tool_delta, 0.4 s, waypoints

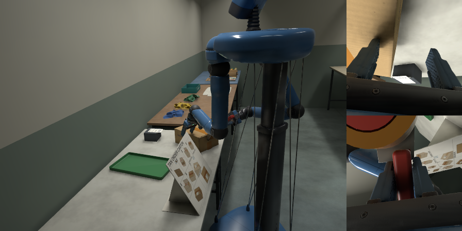R 295 608 1662, -91 20 -36, 36 82 -45, 28. L 55 710 1786, -26 88 40, -80 3 -60, 74. Base. Camera 850, -2 30 95, 100 7 0

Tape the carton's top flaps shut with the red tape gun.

R509503504503501494485 L506501513496502501501 B500500500
